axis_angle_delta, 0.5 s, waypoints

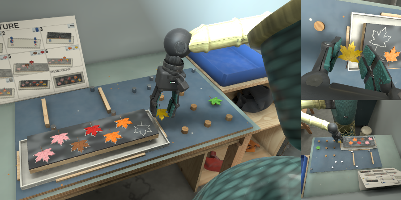R 576 -116 99, -7 19 -98, 28 95 16, 50. Camera 26 230 649, 69 -37 -62, -44 -89 4

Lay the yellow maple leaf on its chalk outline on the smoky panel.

position: -2.4 8.2 0.8; rotation: -0.29 0.96 -0.04 12.1; gripper: 4.4
